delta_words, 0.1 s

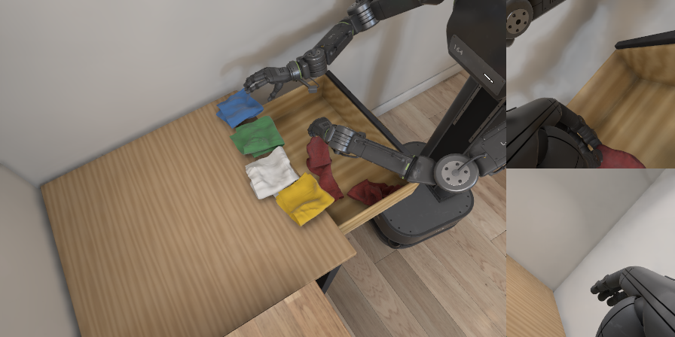R -55 856 746, -69 69 -22, -66 -72 -21, 81, tips 13 -10 103, 18 89 104, 4 89 105, -10 90 102, -23 87 86. L 145 997 675, -11 98 18, 33 20 -92, 0, tips 14 -39 101, 18 -49 105, 3 -46 104, -10 -44 102, -23 -46 92. Base. Camera 1802, -8 87 48, 100 9 0

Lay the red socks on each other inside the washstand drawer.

R up 1 tipaway 0t500500500m500500500r500500500l500501500 L left 4 down 10 away 37 tipaway 3 ccw 1 tipleft 3t501489495i499511496m500502499r500500500l500499500
